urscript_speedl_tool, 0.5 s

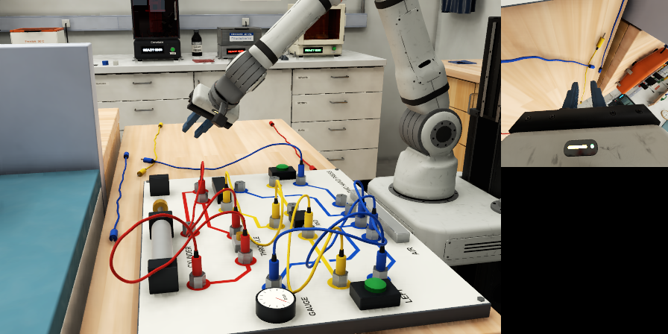R -140 290 1178, -59 67 46, -81 -51 -29, 22. Base. Camera 402, 0 31 95, 100 0 0

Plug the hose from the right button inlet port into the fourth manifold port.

speedl(in_tool([-0.039, 0.045, 0.134, -0.09, -0.01, -1.07]), a=5)
rq_move(203)
set_base([0.000, 0.000, 0.000])
